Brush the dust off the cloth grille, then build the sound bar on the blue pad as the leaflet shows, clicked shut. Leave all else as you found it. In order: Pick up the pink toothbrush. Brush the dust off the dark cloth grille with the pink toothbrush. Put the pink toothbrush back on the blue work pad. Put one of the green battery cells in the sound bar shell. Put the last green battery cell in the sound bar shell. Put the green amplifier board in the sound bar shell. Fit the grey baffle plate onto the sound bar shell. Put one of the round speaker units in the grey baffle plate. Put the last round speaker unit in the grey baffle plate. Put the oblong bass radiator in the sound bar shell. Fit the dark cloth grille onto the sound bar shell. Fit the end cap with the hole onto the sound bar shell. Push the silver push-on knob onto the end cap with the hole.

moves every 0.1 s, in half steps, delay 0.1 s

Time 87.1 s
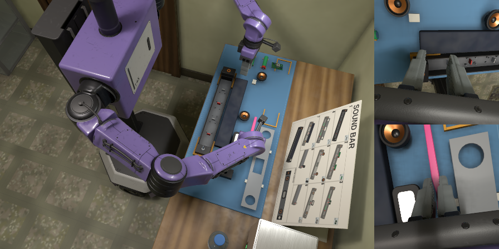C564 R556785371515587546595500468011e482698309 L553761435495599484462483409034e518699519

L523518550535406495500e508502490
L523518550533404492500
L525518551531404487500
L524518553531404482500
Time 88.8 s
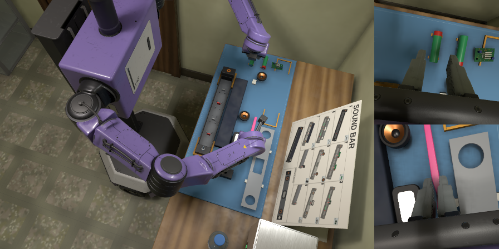C564 R556785371515587546595500468011e482698309 L565770461513591539595500468034e523701513

R500502500500500500509 L500500500
hold
hold
R500492500 L499506502
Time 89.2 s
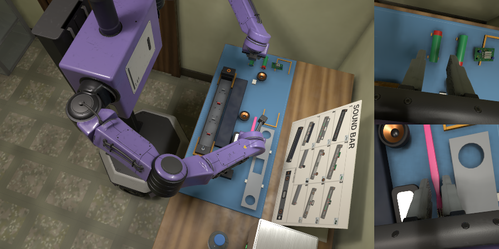C564 R556785371515588546595500468020e482698309 L565770461513591539595500468034e523701513

R500480500 L501516507497500501500
R501458492 L504534517e489520511
R501434477497500501500 L507552526495500502500
R504424443490500504540 L508562529
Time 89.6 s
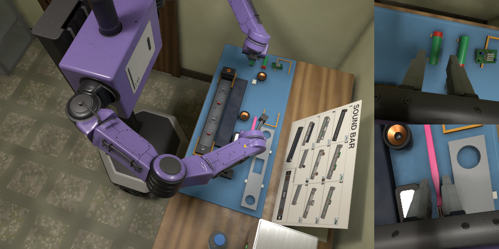C564 R556781371515588546595500468020e482697308 L565773462513591538595500468034e522702514

R506432401483500506540 L508562527
R509450366477500508540 L505550519
R510468342475500509512 L504534512
R510482353477500510500 L501518507500500500466
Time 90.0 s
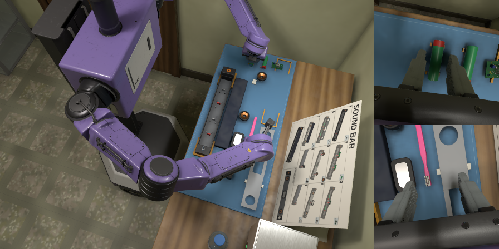C564 R557770354513592537595500468068e478688304 L566783467512592537595500468034e520707516

R507492386482500508500
R504496426487500506500
R502500462
hold
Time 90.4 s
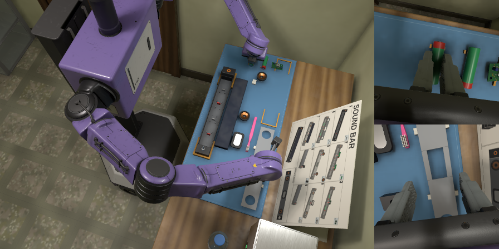C564 R558768335509596528595500468068e476686303 L566784467512592537595500468016e520707516

hold
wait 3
L500490500
L500474500499502502500
L494456493498514506500
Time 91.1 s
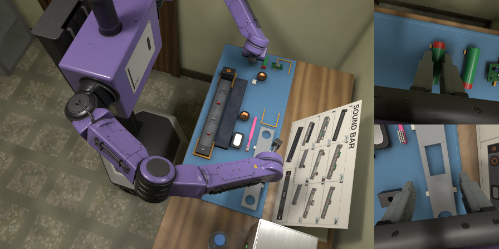C564 R558768334509596527595500468068e476686303 L566784467512592537595500468016e520707516

L487444484495530513500
L477450471491552522500
L471462460488570530500
L465476453485584533500
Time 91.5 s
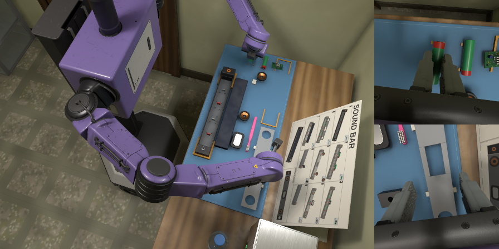C564 R558768334509596527595500468068e477686303 L565776465511594533589505454016e519704518

L462482450483592532500
L460482449480596529500
L460482449479596526500e488498514
L460482449477596521500
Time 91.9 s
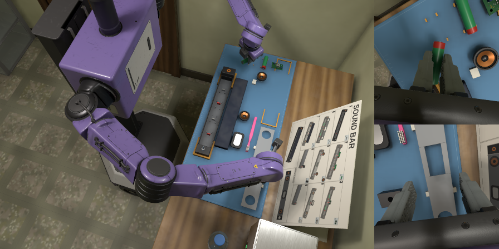C564 R558768334508596527595500468068e476686303 L558772457507598519551513415016e518701520

L460486449475598518500
L460486449475598514500
L460486449474598511500
L460488449472598506500
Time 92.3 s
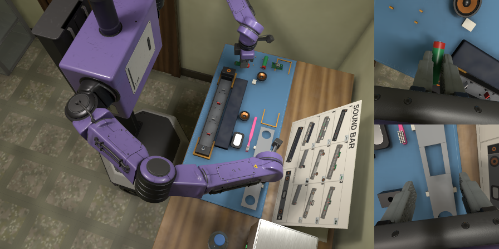C564 R558768334509596527595500468068e476686303 L552770448502600503494503400016e516701522

L460492449471598501500
L460496449468598498500
L460500449468596494500
L460504449467596491500
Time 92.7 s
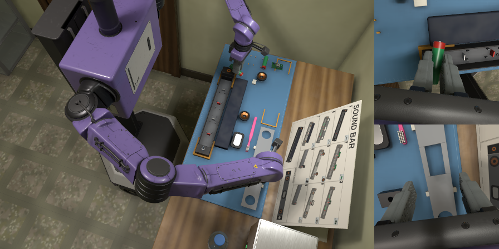C564 R558768334509596527595500468068e476686303 L545768439496599487440487421016e515700523

L460506449467596486500e493512506
L462512450464594481500e495514502
Re501492503 L462516450463592479500e495518502
L461524452462588476500
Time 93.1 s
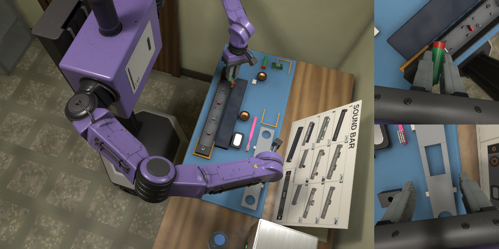C564 R558768334509596527595500468068e476686303 L538769430491595471406482470016e514701524

L462530455465582475500
L469528464470566477500
L478522474479546483500
L489512485487526490500
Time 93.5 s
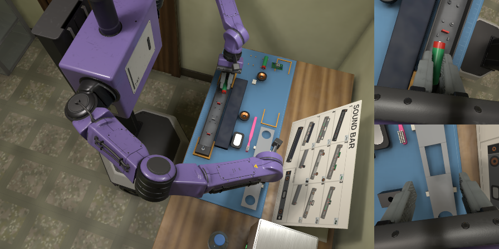C564 R558768334509596527595500468068e477685303 L531774423486589458402495521016e513704523

hold
hold
hold
hold
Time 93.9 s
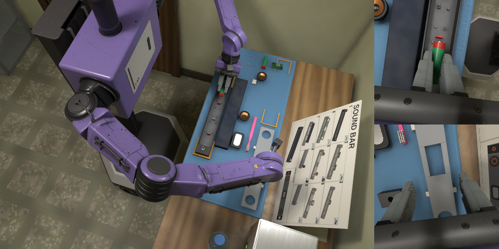C564 R558768334509596527595500468068e477685303 L530775421485587454405500532016e514705523

L497506492
L493514486502498501500
L492522482
L493526484
L497524492
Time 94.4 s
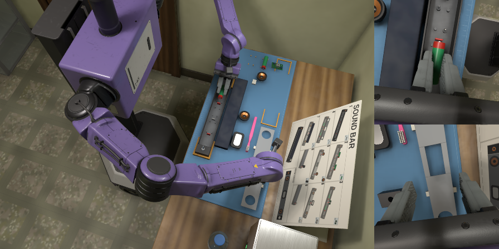C564 R558768334509596527595500468068e477685303 L529777419485588455405500532016e515706521

L498520499503500499500
L500514504508500497500
L500510504515500495500
L499510502515500495500
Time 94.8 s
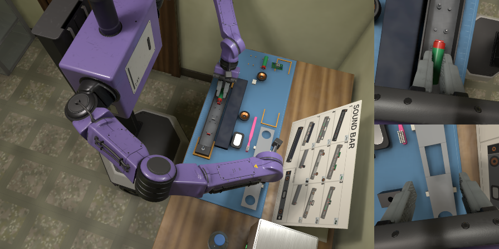C564 R558768335509596527595500468068e477685303 L529781418485589456405500531016e516707520

L500514500512500496500
L500514500
L500512500
hold
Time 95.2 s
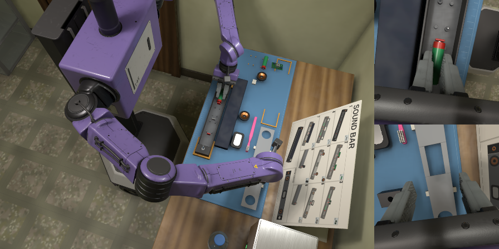C564 R558768334509596527595500468068e477685303 L529783418487592463405500532016e519708517

hold
hold
L500502500500500500510
L500502500500500500507
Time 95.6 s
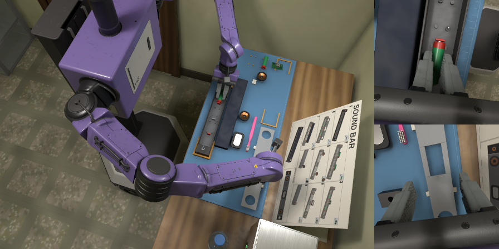C564 R558768334509596527595500468068e477685303 L529784418487592463405500532016e519708517

hold
hold
L500494500
L500480500
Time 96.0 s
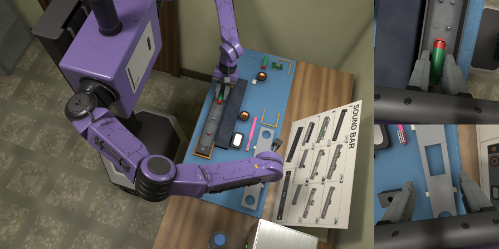C564 R558768334509596527595500468068e477685303 L529784418487592463405500532023e519708517

L503460503
L511438511
L530430527500500500511
L554434552
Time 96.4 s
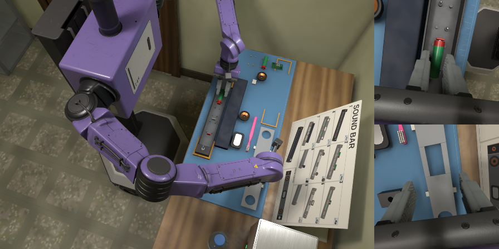C564 R558768334509596527595500468068e477685303 L530777419488592463405500531023e518706518

L581452578499500502500
L599466596e460484540
L611478605497500501500
L614488609
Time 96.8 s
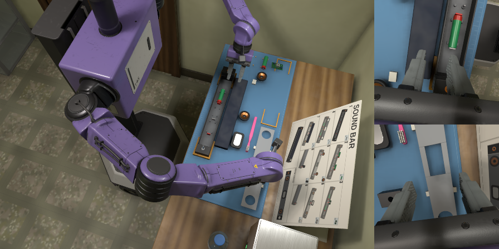C564 R558768334509596527595500468068e477685303 L544768432487592462405500531034e513701525

L614494609497500501500
L614498609
L614504609
L610510607500500500500
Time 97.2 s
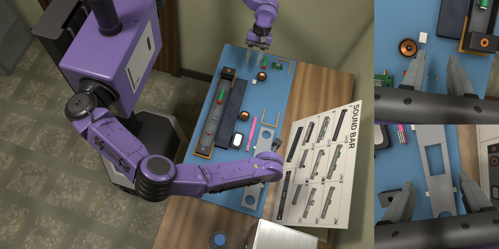C564 R558768334509596527595500468068e477685303 L564767451487591461405500531034e510699527

L594514592500500500500
L569512569
L544508541
L522504520501500498500
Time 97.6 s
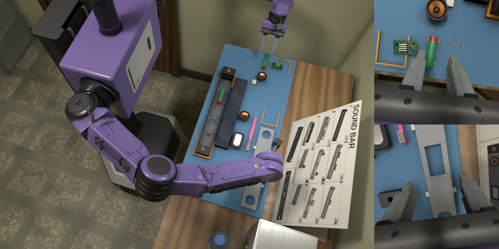C564 R558768335509596527595500468068e477685303 L579769466486591460405499531034e513700524

hold
hold
hold
L498512495500500500495
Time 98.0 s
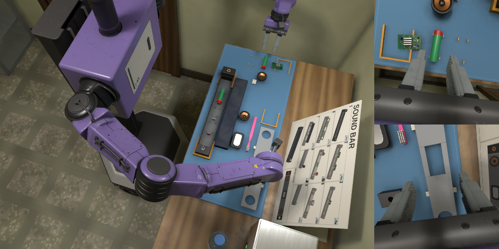C564 R558768334509596527595500468068e477685303 L581769468487591460405500531034e514700523

L496524490
L493546480
L493560474
L492564471
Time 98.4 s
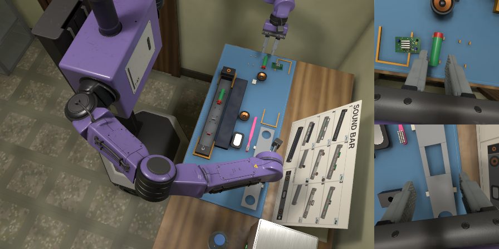C564 R558768334509596527595500468068e477685303 L580774465486591460405500532029e515701523

L492558473
L494540483
L496524490
hold
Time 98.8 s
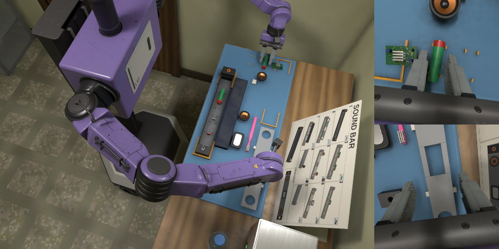C564 R558768334509596527595500468068e477685303 L579784461486591460405499532029e517704520

L499504497
hold
L500500500500500500471
L500500500
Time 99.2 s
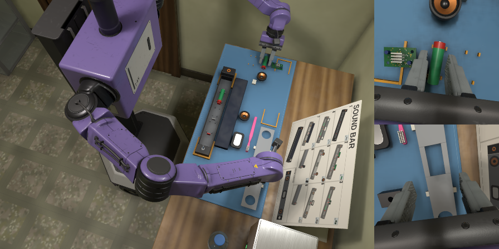C564 R558768334509596527595500468068e477685303 L579785461486591460405500531029e517705520

hold
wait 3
L500486500
L497472497
L482452480e484490517
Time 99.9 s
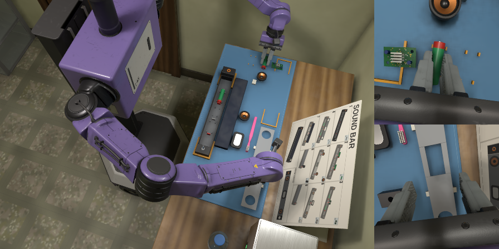C564 R558768335509596527595500468068e477685303 L579784461486591460405500531016e517705520

L463442457498500499500
L438448425497502501500
L418462400495502502500
L402478379
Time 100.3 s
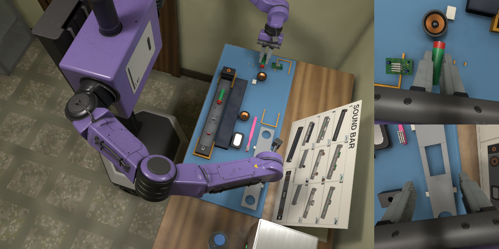C564 R558768335508596527595500468068e477685303 L574776455487591460405500531016e515703523

L397486372495500502500
L394490368495500502500
L393492370493500501500
L393494370e529520464
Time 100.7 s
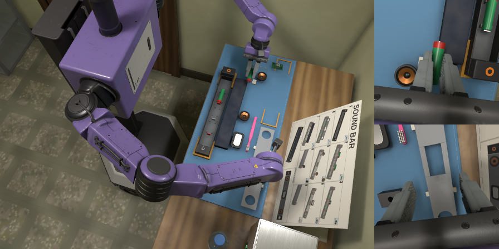C564 R558768334508596527595500468068e477685303 L557773434486589458405500532016e515702522

L393498370495500502500
L394504368495500502500
L393508370493500501500
L396512374493500501500
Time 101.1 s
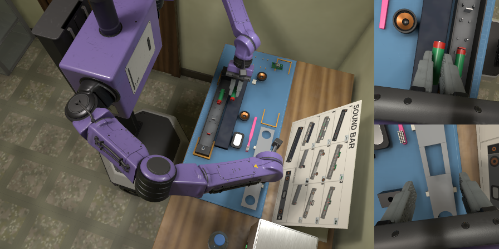C564 R558768334509596527595500468068e477685303 L538772411485588455405500532016e522706514

L404514381e540538413
L422512406495500502500
L445510433
L471506465
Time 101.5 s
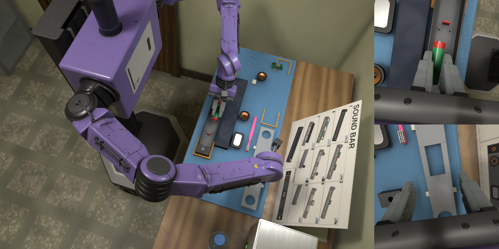C564 R558768334509596527595500468068e477685303 L521775391484587453405500532016e529712499

hold
hold
L500500500
hold
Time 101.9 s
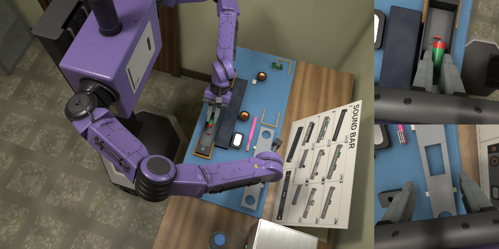C564 R558768335509596527595500468068e477685303 L518775386484586452405500532016e530713495

L501502498
L499506493
L495514485
L494522483
L496528483
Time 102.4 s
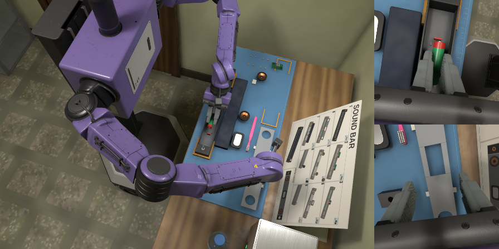C564 R558768334509596527595500468068e477685303 L517776385484586452405500532016e530714494

L499524491
L500518500503500499500
L500512504508500497500
L500510504513500494500
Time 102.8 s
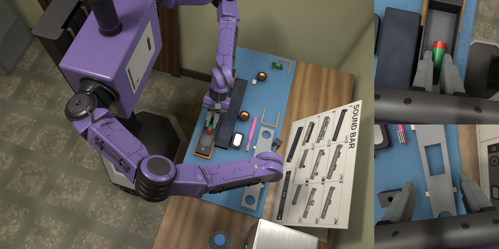C564 R558768334509596527595500468068e477685303 L517781383484586452405500532016e530716492

L501512503515500495500
L502514501512500496500
L502514501
L500512500
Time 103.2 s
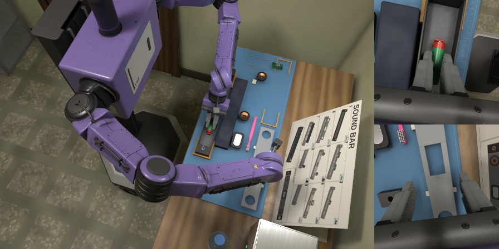C564 R558768334509596527595500468068e477685303 L517783383486590459405500532016e532715488

hold
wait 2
L500500500
hold
hold
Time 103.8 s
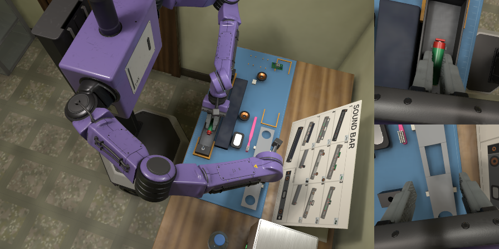C564 R558768334509596527595500468068e477685303 L517784383487591460405500532016e532715487

hold
L500500500500500500510
L500500500500500500507
hold
hold
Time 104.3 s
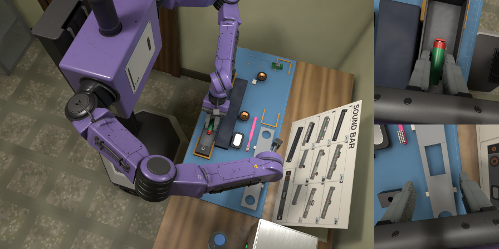C564 R558768334509596527595500468068e477685303 L517784383486591460405500532023e532715487

hold
L500490500
L499478502
L504454506500496500500
L512434513501490498511
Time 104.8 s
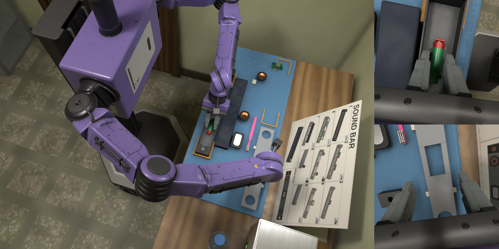C564 R558768334509596527595500468068e477685303 L517782384486591460405500532023e532714487

L537428537503474499500
L563436562504458500500
L590452588506442500500
L607464604507430499500
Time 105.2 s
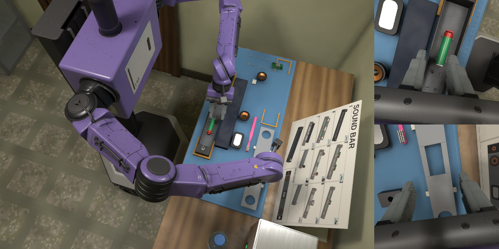C564 R558768334509596527595500468068e477685303 L524770390494591459401500515034e532708494

L615474616507424499500e454482592
L616480618506422500500e452482586
L617486621508420501500e454486570
L619490622508420501500
